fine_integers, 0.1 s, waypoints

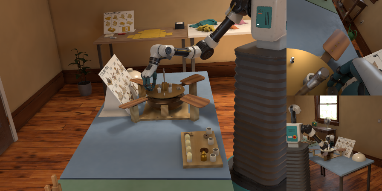R 532 -413 892, -1 5 -100, 99 14 0, 15, tips 10 30 124, 24 59 125, 3 61 126, -10 43 56, -22 42 51. Base. Camera 1526 898 1524, -53 -76 -38, -79 61 -9
53207,-41263,89157,-20293,-23436,-573,1544,1012,2956,12386,2369,5937,12506,328,6064,12575,-1007,4345,5552,-2192,4213,5051,0,0,0

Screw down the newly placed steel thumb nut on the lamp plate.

53197,-41268,89163,-20864,-22926,-581,90,2463,6059,11089,2092,4522,11912,489,4482,11777,-1019,4374,5533,-2153,4212,5051,-8,19,6
